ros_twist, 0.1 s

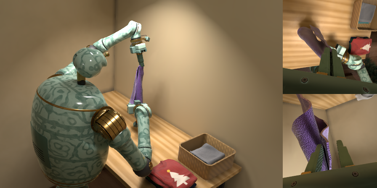R 466 97 237, 40 89 -23, -91 41 0, 30. L 538 124 465, 9 -30 -95, -20 -94 28, 3. Base. Camera -548 -1109 1041, 60 68 -42, 76 -64 6

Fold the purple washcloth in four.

right_twist: {linear: {x: 0.000, y: 0.000, z: 0.000}, angular: {x: 0.00, y: 0.00, z: 0.00}}
right_gripper: {position: 0.030}
left_twist: {linear: {x: 0.000, y: 0.000, z: 0.000}, angular: {x: 0.00, y: 0.00, z: 0.00}}
left_gripper: {position: 0.000}
cmd_vel: {linear: {x: 0.000, y: 0.000}, angular: {z: 0.00}}
